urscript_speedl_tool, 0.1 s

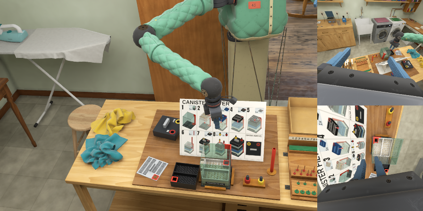R 110 1101 1128, 7 100 0, 7 -1 -100, 26. L 610 688 1331, -48 43 -76, -80 14 59, 110. Base. Camera 1394, -9 64 76, 99 14 0

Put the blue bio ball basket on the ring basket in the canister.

speedl(in_tool([0.102, -0.219, -0.103, 0.04, 0.03, -0.84]), a=5) # right
rq_move(196) # right
speedl(in_tool([0.000, 0.000, 0.004, 0.00, 0.00, 0.00]), a=5) # left
rq_move(0) # left
set_base([0.000, 0.000, 0.00])
